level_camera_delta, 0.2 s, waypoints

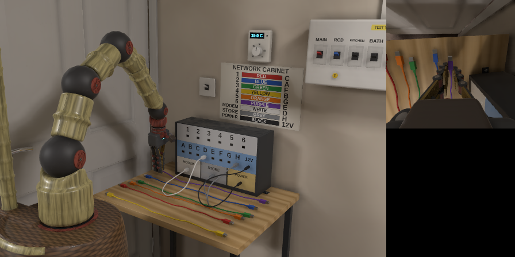R -146 630 1702, 1 99 13, 60 -11 79, 13. Camera 678, 0 25 97, 100 -1 0

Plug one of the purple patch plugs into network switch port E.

R486484454500507500487
